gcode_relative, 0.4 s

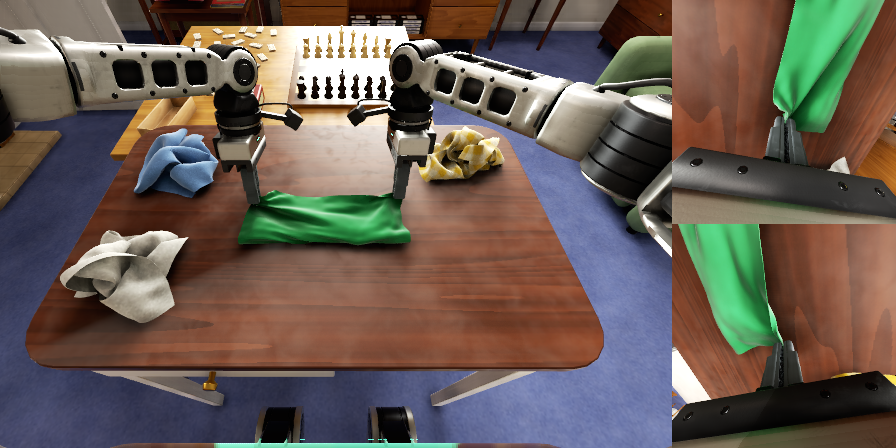R 494 -117 835, -31 0 -95, 95 1 -31, 2. L 483 151 834, -32 0 -95, -95 0 32, 2. Base. Head 0 54. Camera 113 0 1259, 58 0 -81, 0 -100 0

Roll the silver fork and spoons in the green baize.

T1 G91 G1 X8.5 Y0.4 Z-9.1 A0.0 B0.0 C0.0 S4.5
T2 G91 G1 X8.0 Y-0.2 Z-9.1 A0.0 B0.0 C0.0 S4.5
